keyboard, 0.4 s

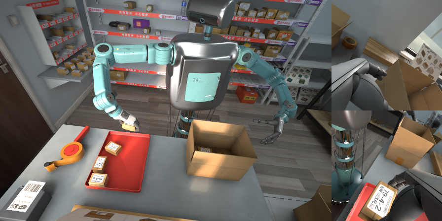R -162 626 580, -11 95 29, 95 18 -24, 75, tips 15 4 125, 21 93 125, 4 94 125. L 529 569 530, -97 26 0, -7 -27 96, 96, tips 15 12 123, 21 -106 124, 4 -106 126. Base. Camera 797, 4 66 75, 100 -6 0

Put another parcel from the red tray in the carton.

R> d88 r39 s20 q2 x15
